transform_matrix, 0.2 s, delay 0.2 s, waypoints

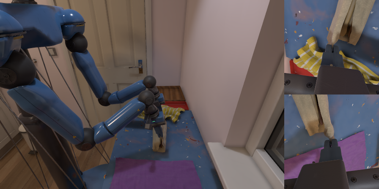R 529 -35 946, 29 -2 -96, 96 -5 29, 2. L 542 156 943, 29 0 -96, -96 0 -29, 2. Base. Camera 494 -612 1504, -7 87 -48, 100 6 -5
right matrix: 0.050 0.955 0.292 0.529 0.999 -0.047 -0.018 -0.035 -0.003 0.293 -0.956 0.946; gripper: 0.002
left matrix: 0.004 -0.956 0.293 0.542 -1.000 -0.004 -0.001 0.156 0.002 -0.293 -0.956 0.943; gripper: 0.002
base: 0.000 0.000 0.000

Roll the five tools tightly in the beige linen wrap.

right matrix: 0.050 0.940 0.338 0.570 0.999 -0.046 -0.021 -0.034 -0.004 0.338 -0.941 0.945; gripper: 0.005
left matrix: 0.005 -0.940 0.342 0.582 -1.000 -0.004 0.002 0.157 0.000 -0.342 -0.940 0.941; gripper: 0.004
base: 0.000 0.000 -0.001
